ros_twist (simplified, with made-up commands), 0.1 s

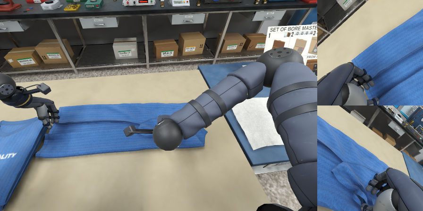R 403 -58 51, 2 -1 -100, 98 -19 2, 28, tips 15 25 124, 21 68 125, 4 68 125, -13 68 122, -27 71 110. L 496 379 75, -37 -1 -93, -93 -1 37, 24, tips 15 -27 125, 21 -66 126, 4 -66 125, -12 -67 122, -28 -69 109. Base. Head -7 49. Camera 128 -9 544, 66 -8 -75, -12 -99 0

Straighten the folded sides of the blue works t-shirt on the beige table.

right_twist: {linear: {x: -0.002, y: -0.044, z: 0.009}, angular: {x: 0.00, y: 0.00, z: 0.30}}
right_gripper: {position: 0.028}
right_thumb: {thumb_x: 0.000, thumb_y: 0.000, thumb_z: 0.000}
right_index: {index_x: 0.000, index_y: 0.000, index_z: 0.000}
right_middle: {middle_x: 0.000, middle_y: 0.000, middle_z: 0.000}
right_ring: {ring_x: 0.000, ring_y: 0.000, ring_z: 0.000}
right_little: {little_x: 0.000, little_y: 0.000, little_z: 0.000}
left_twist: {linear: {x: 0.000, y: 0.000, z: 0.000}, angular: {x: 0.00, y: 0.00, z: 0.00}}
left_gripper: {position: 0.024}
left_thumb: {thumb_x: 0.000, thumb_y: 0.000, thumb_z: 0.000}
left_index: {index_x: 0.000, index_y: 0.000, index_z: 0.000}
left_middle: {middle_x: 0.000, middle_y: 0.000, middle_z: 0.000}
left_ring: {ring_x: 0.000, ring_y: 0.000, ring_z: 0.000}
left_little: {little_x: 0.000, little_y: 0.000, little_z: 0.000}
cmd_vel: {linear: {x: 0.000, y: 0.000}, angular: {z: 0.00}}
head: {pan: 0.00, tilt: 0.00}
